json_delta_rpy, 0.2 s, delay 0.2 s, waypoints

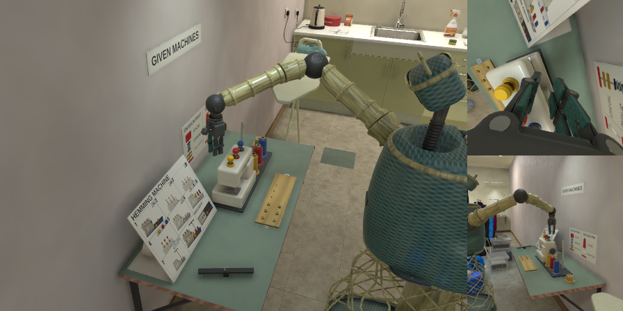R 866 -207 1020, 1 0 -100, 76 -66 1, 26. Base. Camera 406 1213 1933, 21 -82 -54, -96 -26 2

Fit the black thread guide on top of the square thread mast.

{"arm": {"position": {"x": -17.2, "y": 97.3, "z": -18.8}, "rotation": {"roll": 0.3, "pitch": 0.0, "yaw": -6.1}, "grip": 0.36}}
